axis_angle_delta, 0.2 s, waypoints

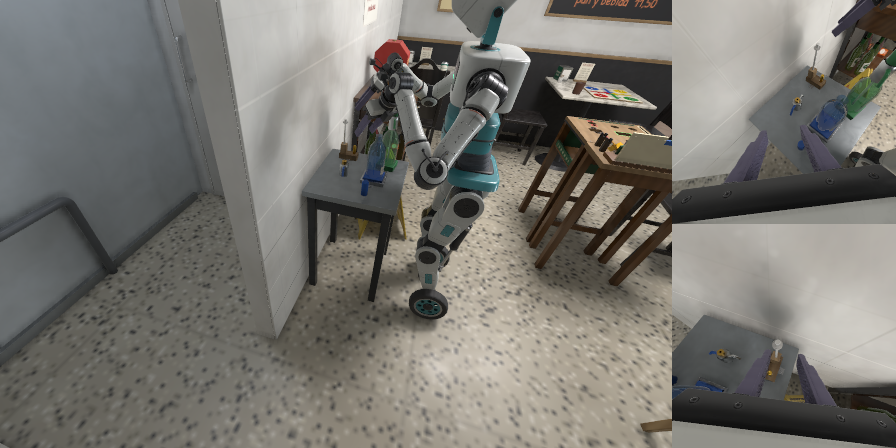R 554 -208 981, 57 12 -81, 22 -98 1, 48. L 428 196 1027, 45 -37 -81, -64 -77 0, 60. Base. Camera 214 1318 1496, 21 -74 -64, -95 -30 4

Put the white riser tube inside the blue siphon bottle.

right position: 1.7 1.9 -1.2; rotation: 0.00 -0.22 -0.98 4.6
left position: 0.0 0.0 0.0; rotation: -0.85 0.38 -0.35 0.1
base: 0.0 0.0 0.0
